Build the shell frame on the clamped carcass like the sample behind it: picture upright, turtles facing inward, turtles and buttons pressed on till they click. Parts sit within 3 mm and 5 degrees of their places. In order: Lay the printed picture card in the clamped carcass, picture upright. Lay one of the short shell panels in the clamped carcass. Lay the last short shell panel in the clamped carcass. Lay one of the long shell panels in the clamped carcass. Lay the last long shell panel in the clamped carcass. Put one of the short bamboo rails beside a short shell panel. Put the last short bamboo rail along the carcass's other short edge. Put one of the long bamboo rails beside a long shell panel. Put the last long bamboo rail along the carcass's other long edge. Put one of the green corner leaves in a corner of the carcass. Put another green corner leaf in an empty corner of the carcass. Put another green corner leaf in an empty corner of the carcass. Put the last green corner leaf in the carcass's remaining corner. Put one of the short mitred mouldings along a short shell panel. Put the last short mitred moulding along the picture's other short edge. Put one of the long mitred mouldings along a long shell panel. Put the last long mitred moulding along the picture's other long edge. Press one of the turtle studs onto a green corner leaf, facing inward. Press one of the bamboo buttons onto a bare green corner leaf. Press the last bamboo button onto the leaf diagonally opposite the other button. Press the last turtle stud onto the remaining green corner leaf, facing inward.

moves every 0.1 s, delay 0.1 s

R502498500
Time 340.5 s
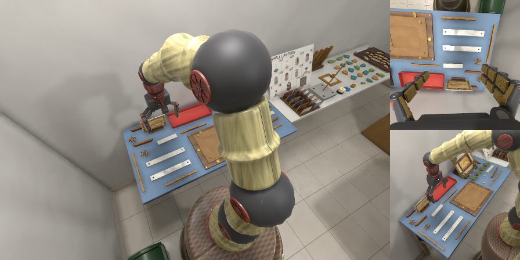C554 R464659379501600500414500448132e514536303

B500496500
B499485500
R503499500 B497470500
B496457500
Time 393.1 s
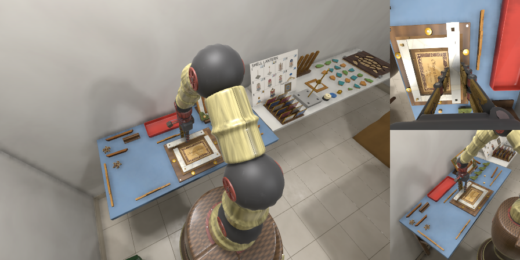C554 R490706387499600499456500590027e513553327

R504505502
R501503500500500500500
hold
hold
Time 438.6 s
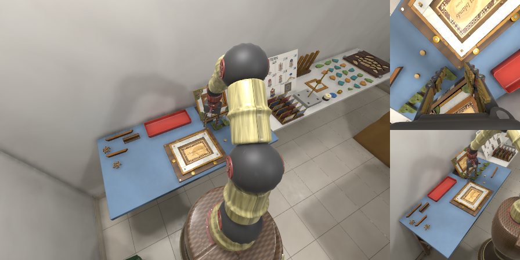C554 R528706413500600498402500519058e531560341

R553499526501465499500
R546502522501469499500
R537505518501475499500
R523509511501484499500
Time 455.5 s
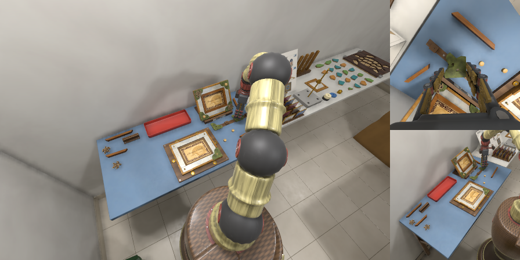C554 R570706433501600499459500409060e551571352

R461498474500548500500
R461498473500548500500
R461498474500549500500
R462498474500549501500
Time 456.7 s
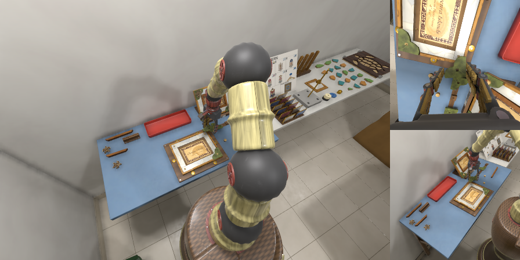C554 R523706403501600500438501578060e529556335

R491505493499512500500
R497504497
R499503499500501500500
hold
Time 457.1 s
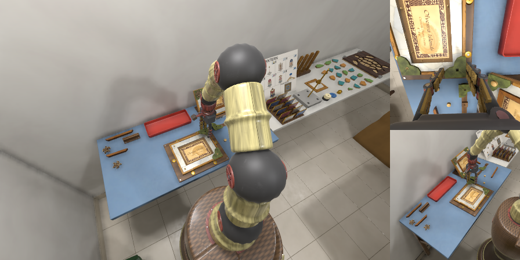C554 R518708400501600499456502590060e526557335

hold
hold
R500501498
R499504498
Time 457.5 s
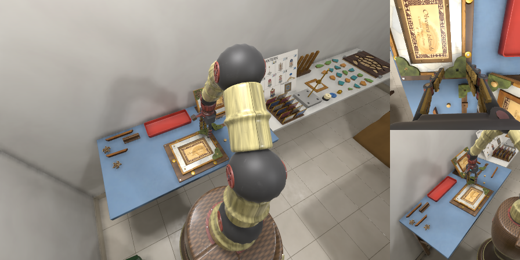C554 R518709400501600499456501590060e526557335

R498505499
R498504499
R499503499
R500502498
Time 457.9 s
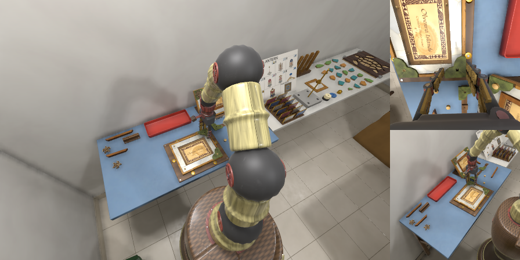C554 R518711400501600499456501590060e526559336

R500502498
R500502498
R500502499
R500503499
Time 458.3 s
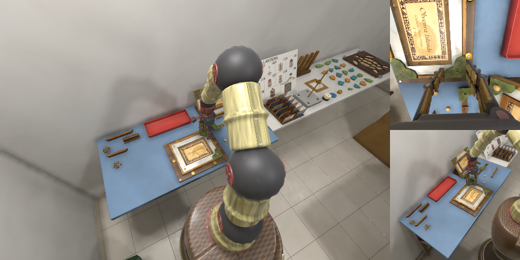C554 R518713400501600499456501590060e525559337

hold
hold
hold
R500499499500500500510
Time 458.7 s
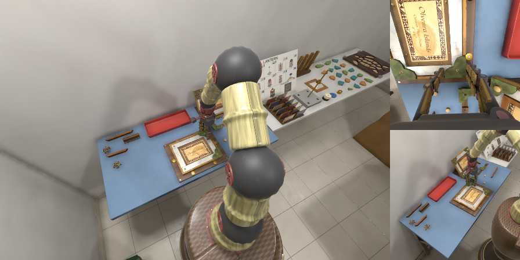C554 R518714400501600499456501590060e525560338

hold
hold
hold
hold
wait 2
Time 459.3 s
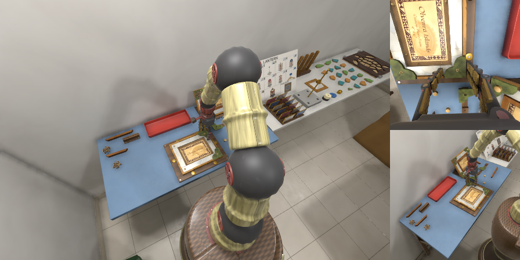C554 R518714400501600499456501590070e525560338

hold
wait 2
R500494498
R502490499500499500500
R508485504500494500500
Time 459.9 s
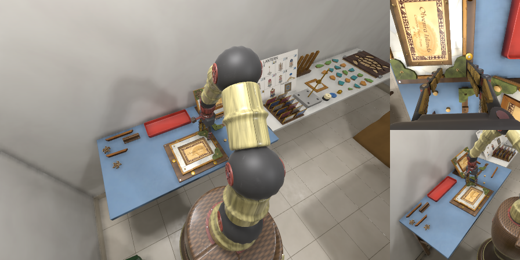C554 R518713399501600499456501590070e525560337

R518483510500486500505
R532484520500475501500
R544487527500466501500
R552493532500461500500
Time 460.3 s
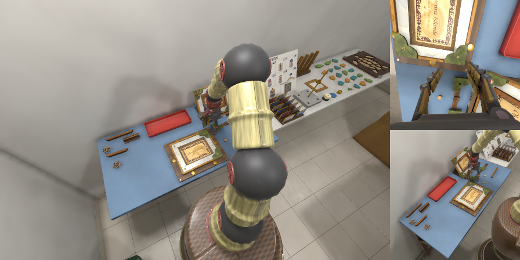C554 R527707406500600499434500575070e530558337

R555497533500458499500
R555499534500456499500
R554498533500456500500
R554498533501457500500
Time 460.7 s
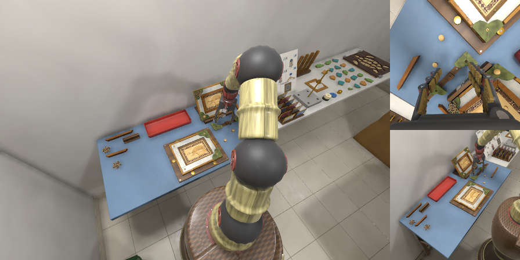C554 R549706420500600498403500524075e540563344

R553499532501458499500
R546502528501463499500
R537505522501470499500
R523508513501481499500
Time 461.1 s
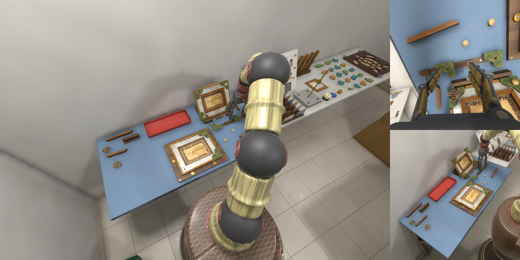C554 R570707432499600498405499469075e550571352

R511509507501490499500
R503508501
R500505499
R499502498
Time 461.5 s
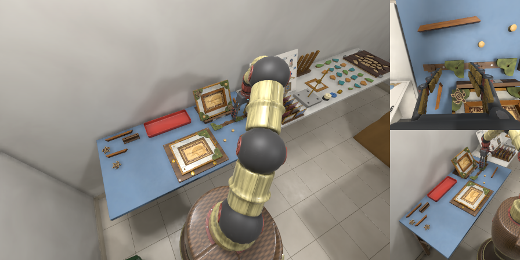C554 R575711435500600498410499456075e554576356

hold
hold
hold
R500502499
R501506500
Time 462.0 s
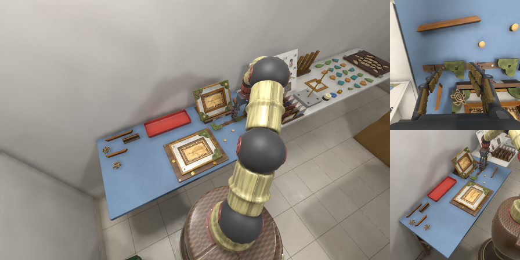C554 R574712435500600499410500457075e554577356

R501511499
R500511500
R499509499
R499505499
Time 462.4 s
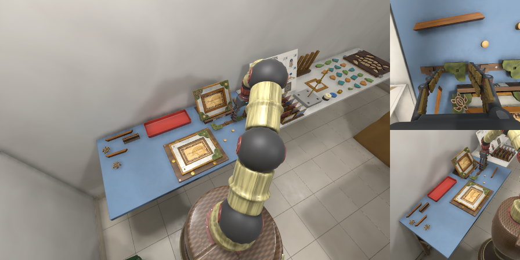C554 R575717436500600498410499457075e555580357

R500502498
hold
hold
R499498498500500500460
R499498499500500500460
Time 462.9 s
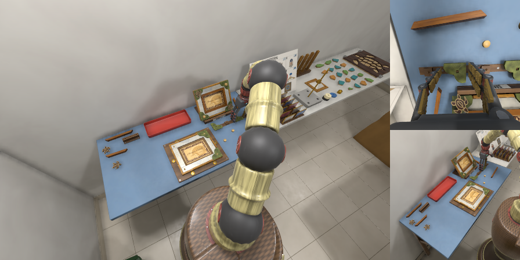C554 R575719436500600499410500457075e555581358

R499498499500500500460
hold
hold
R500498498500500500460
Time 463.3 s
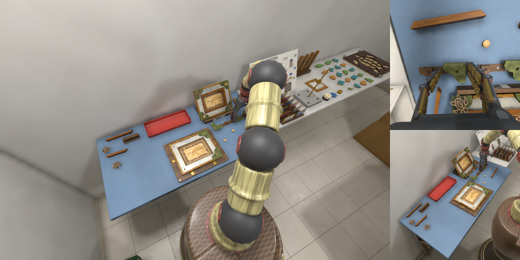C554 R575719436500600498410499457071e555581358

R500498498500500500460
R500498499500500500460
R500498499500500500490
R500498499501500500490
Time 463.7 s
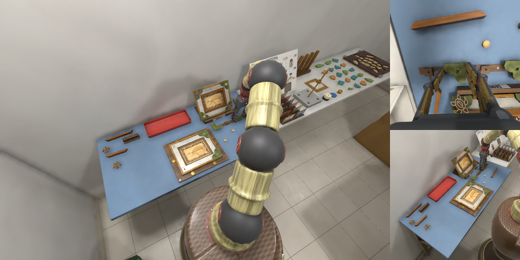C554 R575719436500600498410499457060e555581358

R500498498501500500490
hold
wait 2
R499498499
hold
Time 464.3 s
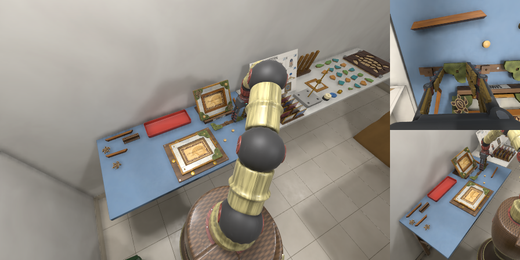C554 R575719435500600499410500457060e555581358

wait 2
R500494499
R500489499
R500483499
R499480497
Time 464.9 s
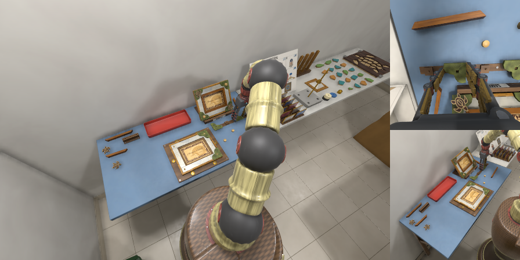C554 R575717436500600499410500457060e555580357

R493477492
R486477484
R476482472
R467487463
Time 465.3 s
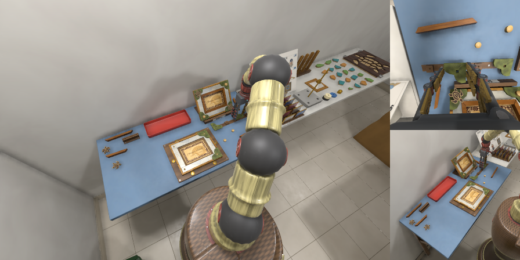C554 R572709433500600499410500457060e552573353

R461493457
R460496456
R459499455
R459499455
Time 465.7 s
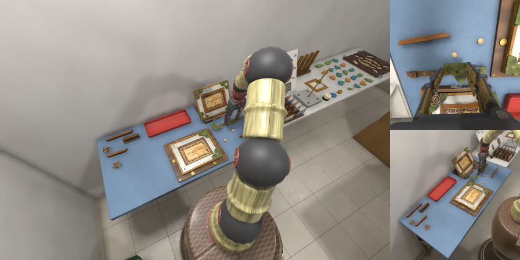C554 R557706417501600500410501457060e545562343

R459499454
R459498454
R459498454
R459498455
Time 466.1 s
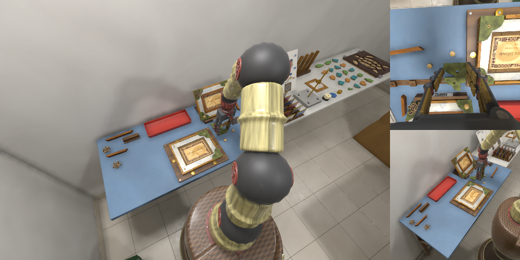C554 R541706399501600500410501457060e537555332

R459499454499499501500
R459499455
R459499455
R459498455
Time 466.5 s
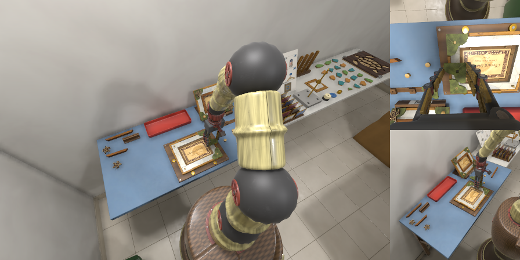C554 R524706380501600500410501456060e529549322

R459498454
R459499454
R459499455
R460499457
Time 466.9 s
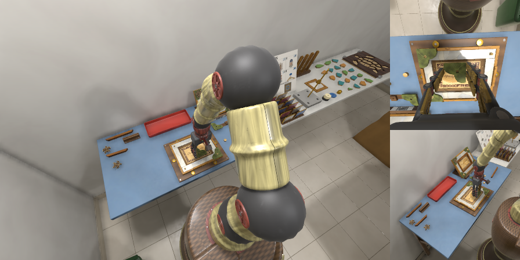C554 R507705362501600500410501456060e522546311

R465500463
R472503469
R483505480
R491506490
